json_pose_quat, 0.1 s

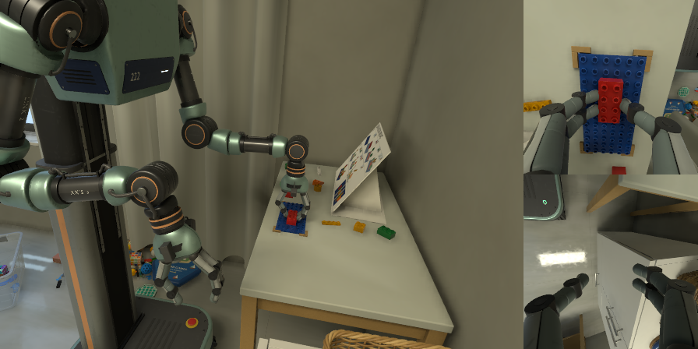R 333 -279 105, 34 -9 -94, 94 10 33, 62, tips 0 -40 146, 12 39 147, -12 39 147. L 485 203 32, 2 0 -100, -100 1 -2, 25, tips 0 20 145, 12 -22 146, -12 -22 146. Base. Camera 517 -716 569, -14 91 -40, 98 18 6
{"right": {"position": [0.333, -0.279, 0.105], "rotation": [0.159, 0.666, 0.724, 0.084], "gripper": 0.062, "thumb": [0.000, -0.040, 0.146], "index": [0.012, 0.039, 0.147], "middle": [-0.012, 0.039, 0.147]}, "left": {"position": [0.485, 0.203, 0.032], "rotation": [0.008, -0.705, 0.709, -0.009], "gripper": 0.025, "thumb": [0.000, 0.020, 0.145], "index": [0.012, -0.022, 0.146], "middle": [-0.012, -0.022, 0.146]}, "base": [0.000, 0.000, 0.000]}

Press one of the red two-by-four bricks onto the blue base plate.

{"right": {"rotation": [0.160, 0.666, 0.724, 0.084]}, "left": {"position": [0.488, 0.205, 0.031], "rotation": [0.012, -0.705, 0.709, -0.009], "gripper": 0.011, "thumb": [0.000, -0.003, 0.134], "index": [0.012, -0.003, 0.139], "middle": [-0.012, -0.003, 0.139]}}
